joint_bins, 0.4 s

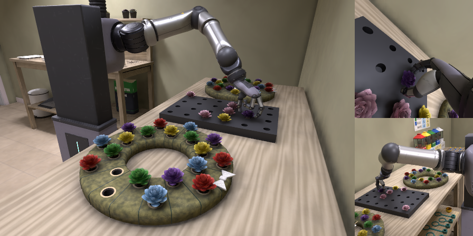R joints 115 40 -82 108 113 -35 -58, 33 -636 910, -1 0 -100, -34 -94 0, 48, tips 12 10 104, 20 70 105, 5 71 105, -8 34 56. Torso joints 768. Base. Camera -698 -695 1177, 84 38 -39, 41 -91 1

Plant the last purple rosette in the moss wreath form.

128 128 128 128 128 128 128 90 128 130 128 128 127 128 128 126 128 128 128 128 128 128 128 128
